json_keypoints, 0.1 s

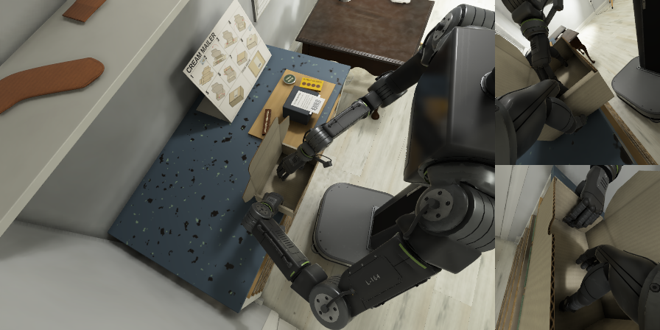R 388 24 814, 6 -4 -100, 70 71 1, 69, tips 11 -2 105, 18 80 105, 3 79 105, -10 81 102, -23 81 89. L 406 174 820, -4 4 -100, 14 99 3, 7, tips 13 -31 102, 19 -50 105, 4 -51 104, -10 -52 101, -22 -52 91. Base. Camera 312 391 1759, 25 -34 -91, -94 -31 -14
{"right": {"points": [381.7, 29.1, 933.6, 357.1, -7.8, 813.5, 419.7, 56.0, 814.3], "thumb": [11.0, -2.5, 104.5], "index": [18.2, 80.1, 105.0], "middle": [3.0, 78.7, 104.9], "ring": [-10.4, 81.0, 102.4], "little": [-23.3, 81.3, 89.2]}, "left": {"points": [410.4, 169.1, 939.3, 407.8, 187.4, 820.0, 404.0, 160.4, 819.0], "thumb": [13.1, -30.7, 102.4], "index": [18.8, -50.4, 104.9], "middle": [4.2, -50.9, 104.1], "ring": [-10.3, -51.6, 101.1], "little": [-22.4, -51.8, 91.4]}, "base": [0.0, 0.0, 0.000]}

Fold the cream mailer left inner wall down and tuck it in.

{"right": {"points": [381.2, 27.4, 923.4, 356.7, -9.6, 803.6, 418.1, 52.8, 803.7], "thumb": [12.6, 0.0, 104.7], "index": [17.9, 79.0, 105.6], "middle": [3.0, 79.7, 105.6], "ring": [-10.3, 80.4, 102.3], "little": [-23.4, 81.4, 89.3]}, "left": {"points": [408.8, 169.8, 952.4, 407.0, 190.6, 833.1, 402.7, 158.2, 832.0], "thumb": [13.1, -25.2, 102.9], "index": [17.8, -55.9, 104.8], "middle": [4.2, -56.5, 104.6], "ring": [-10.3, -57.6, 101.1], "little": [-22.4, -57.8, 91.4]}, "base": [-0.1, 0.0, 0.000]}
